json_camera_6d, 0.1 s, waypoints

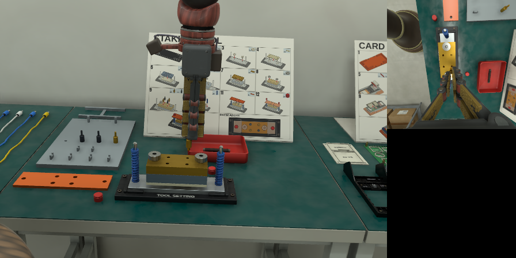R -1 2 783, -5 92 39, 0 -39 92, 3. Camera 1246, 4 -92 -39
{"arm": {"position": [-0.001, 0.002, 0.783], "rotation": [-0.999, -0.044, -0.014, 0.005, -0.393, 0.919], "gripper": 0.003}}

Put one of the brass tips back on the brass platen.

{"arm": {"position": [-0.002, 0.003, 0.784], "rotation": [-0.999, -0.037, -0.010, 0.005, -0.396, 0.918], "gripper": 0.000}}
